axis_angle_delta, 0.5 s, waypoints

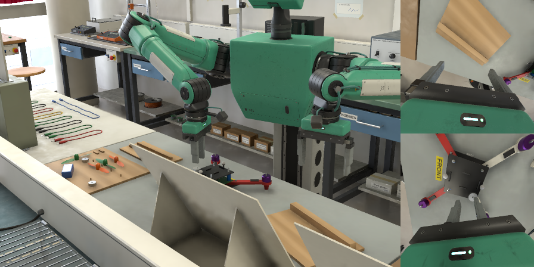R 541 -27 101, 0 0 -100, 98 19 0, 32. L 564 384 171, 0 0 -100, -3 -100 0, 110. Base. Camera 1688 825 680, -76 -56 -33, -58 81 -4

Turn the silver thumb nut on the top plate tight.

right position: -5.8 -1.3 0.2; rotation: 0.00 0.00 1.00 41.9; gripper: 4.2
left position: 0.0 0.0 0.0; rotation: 0.99 0.15 -0.03 0.1
